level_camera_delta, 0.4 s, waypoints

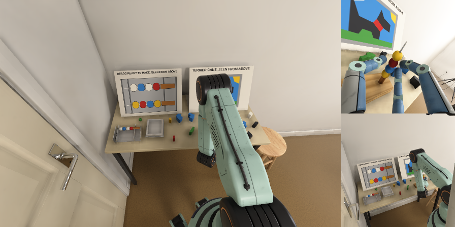R 323 661 488, 60 4 80, 80 0 -61, 24, tips 0 -37 147, 10 6 147, -10 6 146. Base. Camera 1519, 0 75 66, 100 0 0

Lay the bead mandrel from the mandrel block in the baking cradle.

R504500505499500500499t500502500i497499500m502499500 B499500500
